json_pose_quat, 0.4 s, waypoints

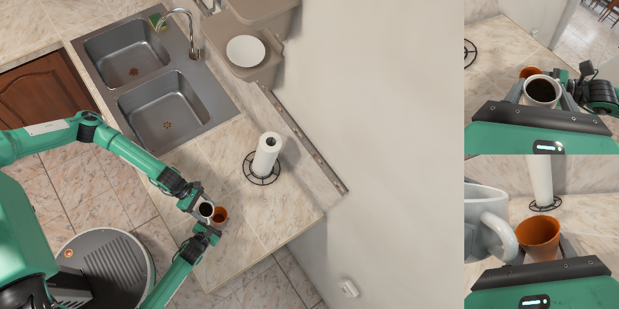R 668 -185 55, 86 39 -33, 41 -91 -1, 63. L 623 -161 150, 34 -70 -63, -85 -52 12, 68. Camera 471 -452 1519, 25 30 -92, 84 -54 5
{"right": {"position": [0.668, -0.185, 0.055], "rotation": [0.123, -0.798, -0.169, -0.565], "gripper": 0.063}, "left": {"position": [0.623, -0.161, 0.150], "rotation": [0.253, 0.800, -0.420, 0.345], "gripper": 0.068}}

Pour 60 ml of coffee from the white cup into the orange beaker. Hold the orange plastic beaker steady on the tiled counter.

{"right": {"position": [0.668, -0.185, 0.053], "rotation": [0.124, -0.799, -0.168, -0.563], "gripper": 0.055}, "left": {"position": [0.648, -0.175, 0.148], "rotation": [0.240, 0.821, -0.421, 0.303], "gripper": 0.062}}
